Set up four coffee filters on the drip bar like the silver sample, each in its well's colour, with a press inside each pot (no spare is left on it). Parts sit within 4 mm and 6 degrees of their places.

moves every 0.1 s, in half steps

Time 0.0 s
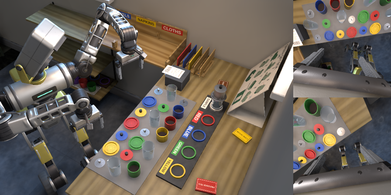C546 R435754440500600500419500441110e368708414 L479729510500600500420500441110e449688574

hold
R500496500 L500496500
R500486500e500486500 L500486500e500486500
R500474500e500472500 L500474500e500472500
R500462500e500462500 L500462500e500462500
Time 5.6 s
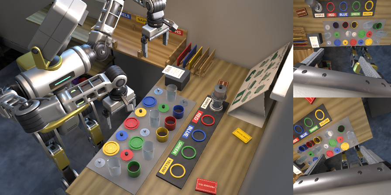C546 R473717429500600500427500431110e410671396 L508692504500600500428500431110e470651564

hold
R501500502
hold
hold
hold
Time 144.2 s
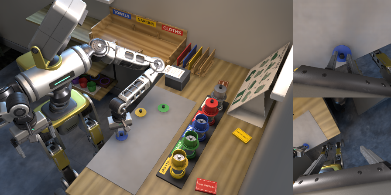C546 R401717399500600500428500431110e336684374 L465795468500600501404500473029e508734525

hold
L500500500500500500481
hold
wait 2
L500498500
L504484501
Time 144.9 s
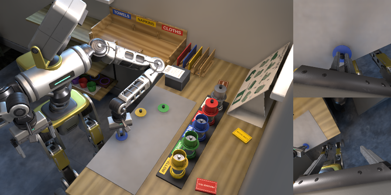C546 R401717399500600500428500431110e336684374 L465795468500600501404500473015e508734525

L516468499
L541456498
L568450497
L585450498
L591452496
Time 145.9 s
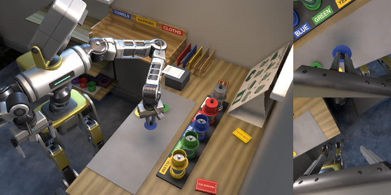C546 R401717399500600500428500431110e336684374 L504772467500600500404500473015e511716539

L594462495
L596462494
L595462497
L595462497
L595464497
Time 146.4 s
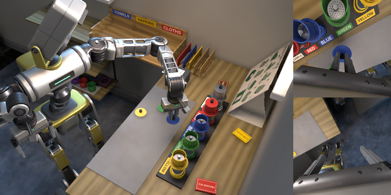C546 R401717399500600500428500431110e336684374 L531761466500600500404500473015e513712536

L597464496
L596466494
L594472495
L589480497
L566492497
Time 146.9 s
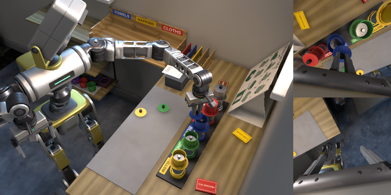C546 R401717399500600500428500431110e336684374 L556753465499600500404499473015e515708524

L539506499
L518514499
L506514498
L500510500
hold
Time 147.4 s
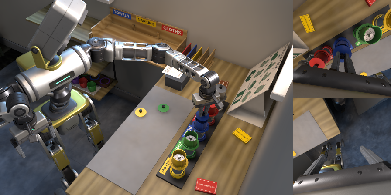C546 R401717399500600500428500431110e336684374 L562755465500600500404500473015e515709520

hold
hold
L500510500
L502522499
L502524499
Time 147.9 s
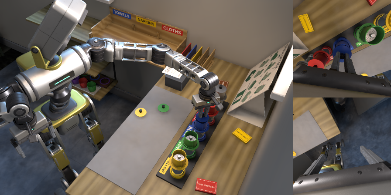C546 R401717399500600500428500431110e336684374 L562758465500600500404500473015e515710520

L500520500
L500512500
L500506500500500500514
hold
hold
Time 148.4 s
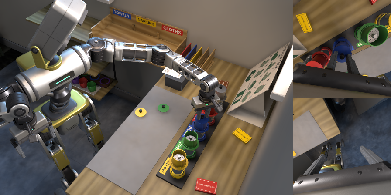C546 R401717399500600500428500431110e336684374 L562761465500600500404500473029e515711520

hold
L498498501
L498482501
L495466506
L483468520e501482533
L469482536500500500504
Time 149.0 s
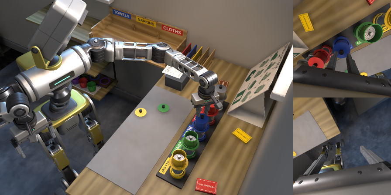C546 R401717399500600500428500431110e336684374 L560756467500600500404500473029e515709523

L452506558
L438526573
L434538580
L433542578
L433548576
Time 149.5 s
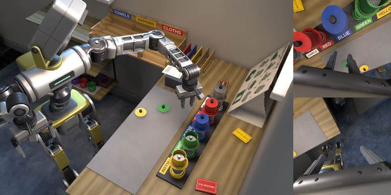C546 R401717399500600500428500431110e336684374 L544762486501600500404501473033e509709549

L435550576
L437552575
L438554573
L440558572
L445558566
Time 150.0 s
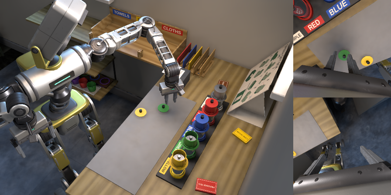C546 R401717399500600500428500431110e336684374 L526777506500600500404500473033e497702569

L458552550
L475542528
L489530512
L497520505
hold
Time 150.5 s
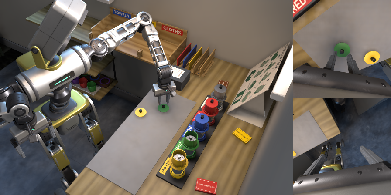C546 R401717399500600500428500431110e336684374 L520787513500600500404500473033e493700572

L500502500
hold
hold
L500518500
L500534500
L500534500
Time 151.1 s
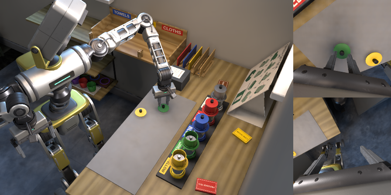C546 R400717399500600500428500431110e336684374 L520791513500600500404500473033e495701571

L500526500500500500496
L500516500
L500508500
hold
hold
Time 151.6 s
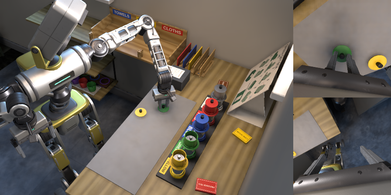C546 R401717399500600500428500431110e336684374 L520795513500600500404500473029e496703570

L500500500500500500481
hold
hold
hold
L502496499
L503480495
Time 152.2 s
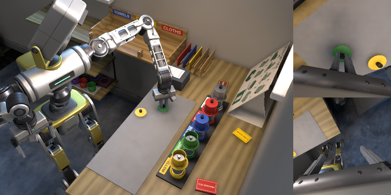C546 R401717399500600500428500431110e336684374 L520795513500600500404500473015e496703570

L504460486
L514442463
L521434437
L527436421
L531442416
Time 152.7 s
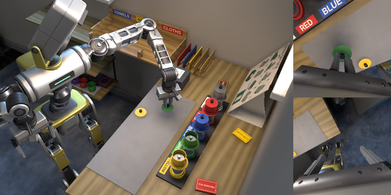C546 R401717399500600500428500431110e336684374 L525779498500600500404500473015e499705565

L532446411e542522438
L532448411e541516427
L534450409
L532454409
L533454407
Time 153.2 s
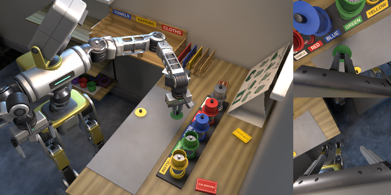C546 R401717399500600500428500431110e336684374 L534765474499600500404500473015e510711545

L533456407
L533458407
L533460407
L533464407
L531472414
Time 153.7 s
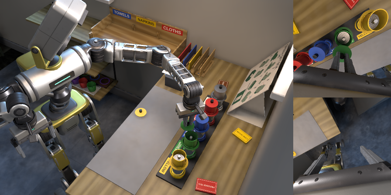C546 R401717399500600500428500431110e337684374 L544754448499600500404499473015e515710516

L522488435
L515504460
L509514483
L505516494
L500510500
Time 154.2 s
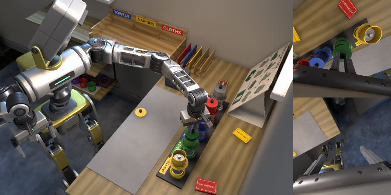C546 R401717399500600500428500431110e337684374 L547755441500600500404500473015e513709504

hold
hold
hold
L500512500
L500524500
L500526500
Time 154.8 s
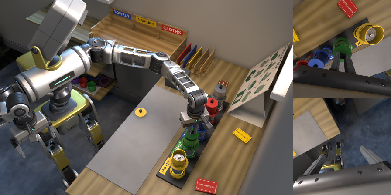C546 R400717399500600500428500431110e336684374 L547758441500600500404500473015e513710504

L500520500
L500512500
L500506500500500500514e501496502
hold
hold
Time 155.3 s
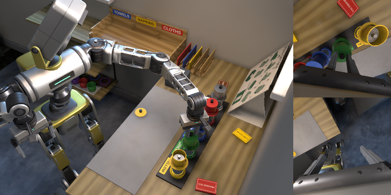C546 R400717399500600500428500431110e336684374 L546761441500600500404500473029e513711505

hold
L500496500
L499482502
L495468506
L483470520
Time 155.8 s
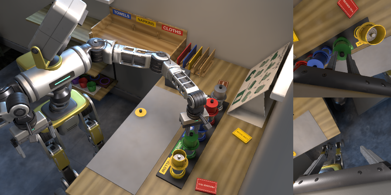C546 R401717399500600500428500431110e336684374 L546757441500600500404500473029e514709505

L468480539500500500504
L451496558
L438512573
L431524579e497506597
L431528579
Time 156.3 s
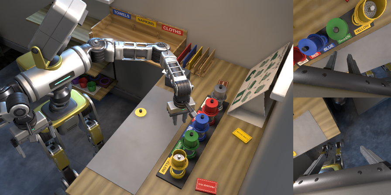C546 R401717399500600500428500431110e336684374 L532757457501600500404501473033e514711527

L431532579
L431536579
L433538578
L433538578
L433540576
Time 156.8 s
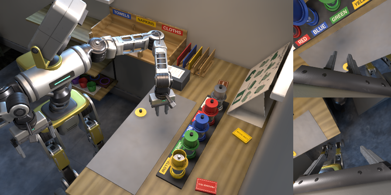C546 R401717399500600500428500431110e336684374 L513767478501600500404501473033e508710550

L435540576
L437540575
L436542573
L437546571
L443548567
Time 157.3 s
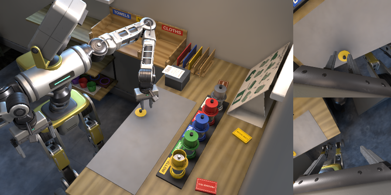C546 R400717399500600500428500431110e336684374 L495779498500600500404500473033e498704568

L458542550
L473536529
L487526512
L497518505
hold
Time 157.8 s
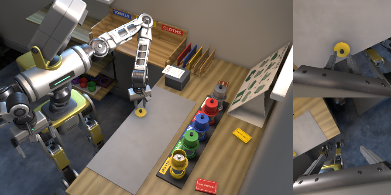C546 R401717399500600500428500431110e336684374 L489787506500600500404500473033e495701571

hold
L499500498
hold
L500504500
L502518499
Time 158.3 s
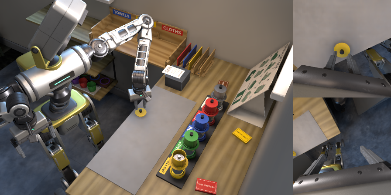C546 R401717399500600500428500431110e336684374 L489788506500600500404500473033e495702571

L500532500
L500532500
L500526500500500500496
L501516502
L500508500
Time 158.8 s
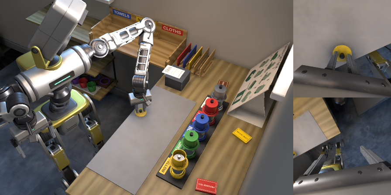C546 R401717399500600500428500431110e336684374 L489795506500600500404500473029e497705568

hold
hold
L500500500500500500481
hold
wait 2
L500498500
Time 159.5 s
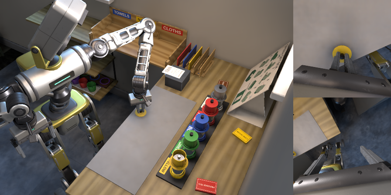C546 R401717399500600500428500431110e336684374 L489795506500600500404500473015e497705568

L503484495
L508468485
L518456461
L529450437
L535450421
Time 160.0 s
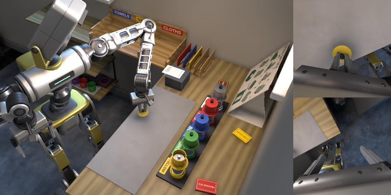C546 R400717399500600500428500431110e336684374 L493786498500600500404500473015e499707565

L538452416e539526441
L539456413
L541458413
L540462411
L540462411
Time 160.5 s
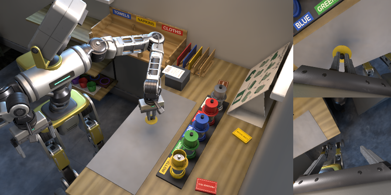C546 R401717399500600500428500431110e336684374 L504774474500600501404500473015e510714546

L540460411
L541460413
L541460413e514492414
L541462413
L540462411
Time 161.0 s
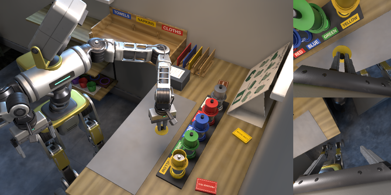C546 R401717399500600500428500431110e337684374 L515763450499600501404500473015e514714522

L540464411
L542466410
L542468410
L541472413
L540478417
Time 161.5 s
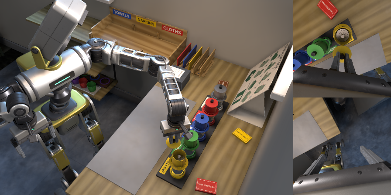C546 R401717399500600500428500431110e337684374 L527754426499600501404499473015e511709495

L530492439
L518508463
L512514484
L505514494
L502510499
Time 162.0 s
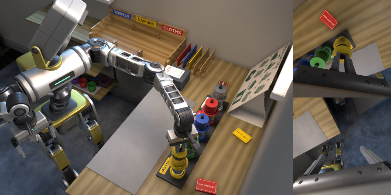C546 R401717399500600500428500431110e337684374 L531755416500600500404500473015e506707483

L500504500
hold
hold
L500512500
L500524500
L500526500
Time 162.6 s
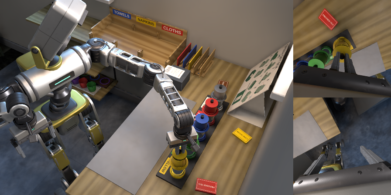C546 R401717399500600500428500431110e337684374 L531758416500600500404500473015e506709483

L502520499
L500512500
L500506500500500500514
hold
hold
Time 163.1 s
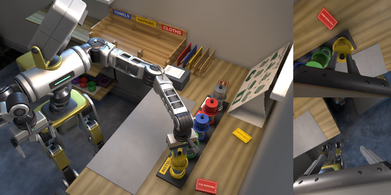C546 R400717399500600500428500431110e337684374 L531761416500600500404500473029e505710483

hold
L500494500500500500512
L498472501e503480503
L495450506500500500540
L482438522
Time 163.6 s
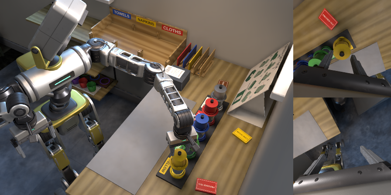C546 R401717399500600500428500431110e337684374 L531755417500600500404500473071e506707484

L464440542498500501535
L447452561
L434466574500500500504
L430480579e523502579
L431488577e518490576
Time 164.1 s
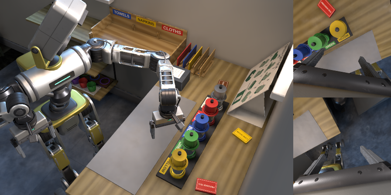C546 R401717399500600500428500431110e336684374 L516744433501600499404501473110e513706503

L444496565e512486561
L460500547e506492542
L478500523
L492502507
hold
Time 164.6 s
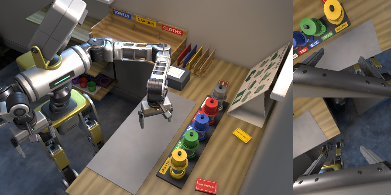C546 R401717399500600500428500431110e336684374 L507743443501600499404500473110e515704513

L500500500
hold
hold
hold
hold
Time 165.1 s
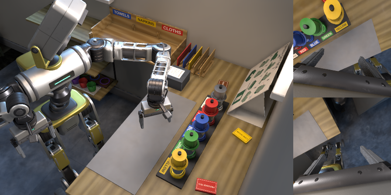C546 R401717399500600500428500431110e336684374 L507743443500600500404500473110e515704513

hold
hold
hold
hold
hold
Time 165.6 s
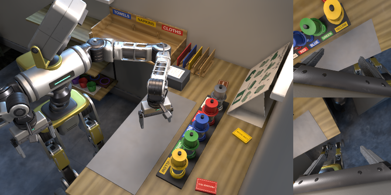C546 R401717399500600500428500431110e336684374 L507743443500600500404500473110e515704513

done
